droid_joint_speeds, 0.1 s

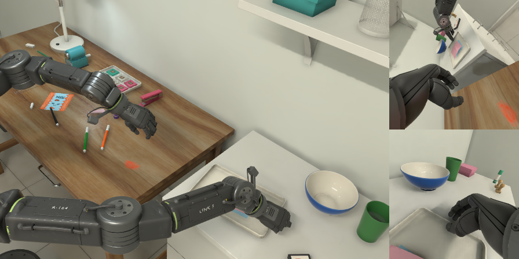R joints 98 58 -110 44 73 -45 82, 648 -637 68, 46 9 -88, 26 -97 3, 14, tips 12 26 104, 20 53 105, 5 52 106, -8 34 56, -18 33 50. L joints 103 -5 -87 73 75 -61 10, 539 -200 166, 34 10 -94, -38 93 -4, 25, tips 12 -21 104, 18 -58 106, 4 -58 105, -11 -58 102, -23 -60 92. Torso joints 517. Camera -10 -873 919, 58 50 -64, 68 -73 6

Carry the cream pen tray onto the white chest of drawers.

[0.13, 0.05, 0.00, 0.15, -0.09, -0.12, 0.07, 0.79, 0.001, -0.031, 0.000, 0.000, 0.036, -0.001, 0.000, 0.029, -0.010, 0.000, 0.000, 0.000, 0.000, 0.000, 0.000, 0.00, 0.00, 0.00, 0.01, 0.00, 0.00, 0.00, 0.69, 0.000, 0.000, 0.000, 0.000, 0.000, 0.000, 0.000, 0.000, 0.000, 0.000, 0.000, 0.000, 0.000, 0.000, 0.000, 0.000]
